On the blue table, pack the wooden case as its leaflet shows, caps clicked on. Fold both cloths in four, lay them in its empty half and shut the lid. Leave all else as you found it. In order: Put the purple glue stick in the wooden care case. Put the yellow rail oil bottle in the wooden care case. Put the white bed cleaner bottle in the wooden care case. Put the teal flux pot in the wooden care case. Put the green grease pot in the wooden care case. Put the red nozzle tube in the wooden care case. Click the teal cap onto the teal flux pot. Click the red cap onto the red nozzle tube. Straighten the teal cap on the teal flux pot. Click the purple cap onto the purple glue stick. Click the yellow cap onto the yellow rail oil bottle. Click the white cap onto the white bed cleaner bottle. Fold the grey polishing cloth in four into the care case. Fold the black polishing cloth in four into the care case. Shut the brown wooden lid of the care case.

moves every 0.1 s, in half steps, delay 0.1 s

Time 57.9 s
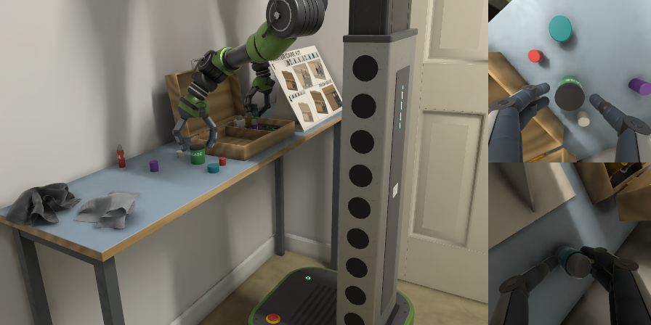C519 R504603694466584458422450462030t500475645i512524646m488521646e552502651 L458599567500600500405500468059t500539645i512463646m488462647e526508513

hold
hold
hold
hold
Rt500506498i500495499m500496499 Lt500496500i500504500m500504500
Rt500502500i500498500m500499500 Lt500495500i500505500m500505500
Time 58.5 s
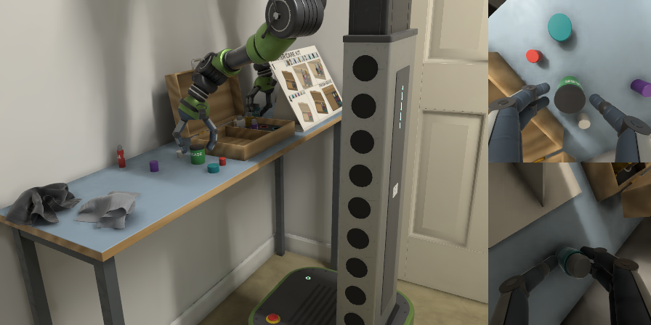C519 R505604697467584458423450461030t500475645i512524646m488521646e551501653 L458600567500600500405500468059t500539645i512463646m488462647e526508514

Rt500499500i500501500m500501500 Lt500495500m500505500
Rt500498500i500502500m500502500 Lt500495500i500505500m500505500
Rt500497500i500503500m500503500 Lt500495500i500505500m500505500
Rt500496500i500504500m500504500 Lt500495500i500505500m500505500
Rt500490500i500510500m500512500 Lt500495500i500505500m500506500
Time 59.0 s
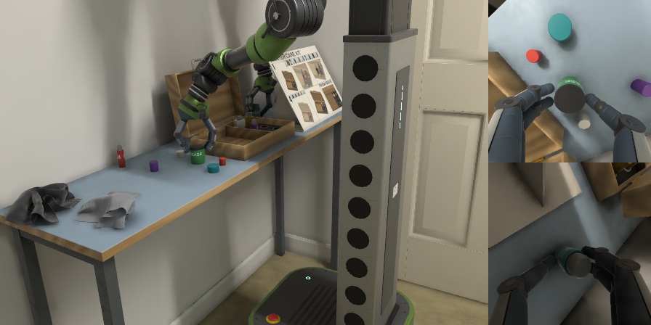C519 R505604697467584458423450461036t500472645i512527646m488524646e551501653 L458600567500600500405500468044t500531645i512470646m488469647e526508514

Ri500509500 Lt500495500i500505500m500506500
Rt500494500i500506500 Lt500498500i500505500m500506500
Rm500504500 Lt500498499i500502499m500502499
Lt500492498i500505499m500505498
Lt500487496i500508498m500508497
Rt500498500 Lt500486496i500509498m500510497
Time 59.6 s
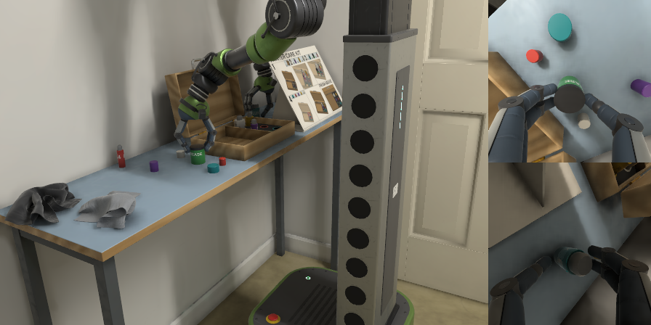C519 R505603697467584458423450461054t500464645i512535646m488535646e551501653 L458600567500600500405500468038t500529645i512473646m488474647e526508514

Li500510498
hold
Lm500511497
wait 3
R500498497505502496500t500498500
R499496496511502491500
R498494494517502487500
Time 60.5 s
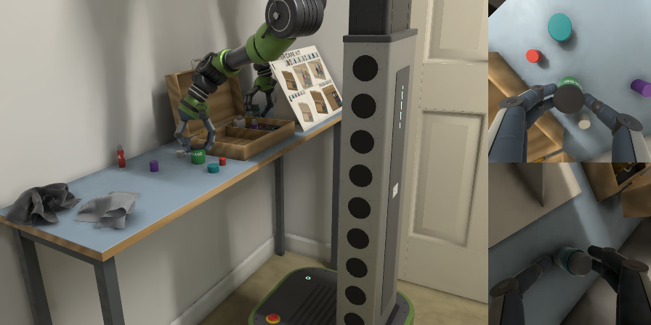C519 R505603697467584458423450461055t500463645i512535646m488536646e551501653 L458600567500600500405500468036t500527645i512473647m488474646e526508514

R498490494524502482500
R498490494526504478500t500501500
R498490494527504477500
R498490494529504475500
R497490492530504477500
